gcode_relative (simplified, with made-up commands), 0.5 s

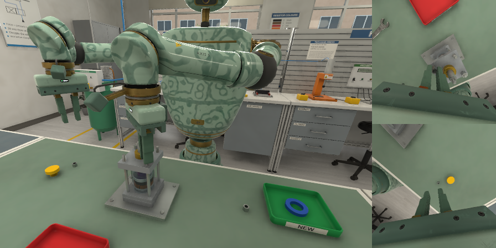R 482 -321 181, 0 0 -100, 86 -51 0, 21. L 565 -44 149, 0 0 -100, -72 -70 0, 12. Base. Camera 858 111 351, -91 -21 -37, -24 97 2

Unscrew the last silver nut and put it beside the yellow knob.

T1 G91 G1 X5.4 Y43.4 Z-2.4 A-0.5 B0.5 C0.0 S21.0
T2 G91 G1 X-5.6 Y13.5 Z17.1 A0.1 B0.0 C-1.0 S0.0
